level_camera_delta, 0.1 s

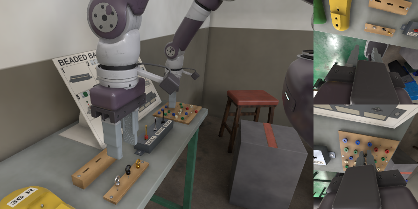R 68 354 817, -1 100 0, 13 0 99, 10. L -63 230 337, -1 100 0, 46 0 89, 40. Base. Camera 389, 0 40 92, 100 -1 0

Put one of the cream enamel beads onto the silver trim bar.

R499475495500503500490 L500500500 B500500500
